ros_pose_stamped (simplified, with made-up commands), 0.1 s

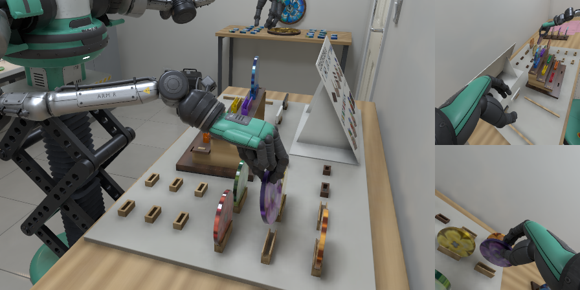R 674 -295 168, 37 0 -93, 93 1 37, 3, tips 16 37 125, 24 56 125, 7 54 125, -9 40 59, -21 40 54. L 501 429 315, -22 -31 -92, -82 57 0, 40, tips 15 -19 125, 23 -74 125, 6 -74 125, -10 -40 66, -22 -39 59. Base. Camera 751 -827 501, -28 84 -46, 95 31 1
right_pose: {position: {x: 0.6739, y: -0.2949, z: 0.1681}, orientation: {x: 0.689, y: 0.700, z: 0.132, w: 0.132}}
right_gripper: {position: 0.0029}
right_thumb: {thumb_x: 0.0164, thumb_y: 0.0367, thumb_z: 0.1245}
right_index: {index_x: 0.0235, index_y: 0.0557, index_z: 0.1250}
right_middle: {middle_x: 0.0073, middle_y: 0.0536, middle_z: 0.1251}
right_ring: {ring_x: -0.0094, ring_y: 0.0404, ring_z: 0.0591}
right_little: {little_x: -0.0210, little_y: 0.0403, little_z: 0.0537}
left_pose: {position: {x: 0.5009, y: 0.4289, z: 0.3151}, orientation: {x: 0.455, y: -0.869, z: 0.090, w: 0.174}}
left_gripper: {position: 0.0400}
left_thumb: {thumb_x: 0.0148, thumb_y: -0.0190, thumb_z: 0.1246}
left_index: {index_x: 0.0234, index_y: -0.0738, index_z: 0.1254}
left_middle: {middle_x: 0.0062, middle_y: -0.0742, middle_z: 0.1253}
left_ring: {ring_x: -0.0097, ring_y: -0.0405, ring_z: 0.0661}
left_little: {little_x: -0.0217, little_y: -0.0389, little_z: 0.0593}
base: {forward: 0.0000, left: 0.0000, turn_left: 0.000}

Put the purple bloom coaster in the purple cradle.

right_pose: {position: {x: 0.6511, y: -0.2644, z: 0.2066}, orientation: {x: 0.688, y: 0.704, z: 0.127, w: 0.124}}
right_gripper: {position: 0.0000}
right_thumb: {thumb_x: 0.0172, thumb_y: 0.0572, thumb_z: 0.1164}
right_index: {index_x: 0.0218, index_y: 0.0473, index_z: 0.1218}
right_middle: {middle_x: 0.0055, middle_y: 0.0436, middle_z: 0.1202}
right_ring: {ring_x: -0.0105, ring_y: 0.0415, ring_z: 0.0569}
right_little: {little_x: -0.0207, little_y: 0.0404, little_z: 0.0524}
left_pose: {position: {x: 0.5007, y: 0.4292, z: 0.3150}, orientation: {x: 0.455, y: -0.869, z: 0.090, w: 0.174}}
left_gripper: {position: 0.0402}
left_thumb: {thumb_x: 0.0147, thumb_y: -0.0188, thumb_z: 0.1246}
left_ring: {ring_x: -0.0098, ring_y: -0.0406, ring_z: 0.0657}
left_little: {little_x: -0.0215, little_y: -0.0389, little_z: 0.0593}
base: {forward: 0.0001, left: -0.0002, turn_left: 0.000}
